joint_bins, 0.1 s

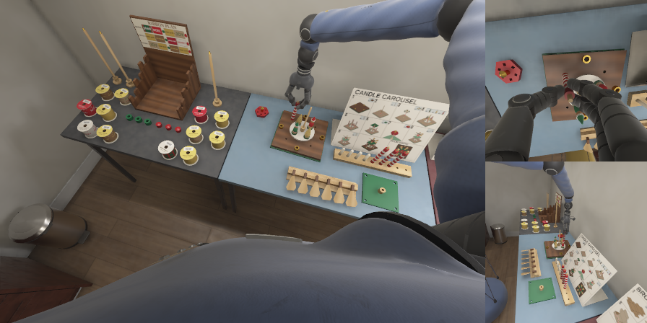R joints 89 38 -118 76 -66 6 -106, 850 -381 153, -6 -4 -100, -56 -83 6, 4, tips 0 -13 176, 15 11 178, -15 15 178. Torso joints 894. Base. Camera 124 -16 931, 48 -6 -88, -12 -99 0

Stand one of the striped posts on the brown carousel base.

127 128 128 127 129 128 128 0 128 128 128 128 128 128 128 128 128 128 128 128 128
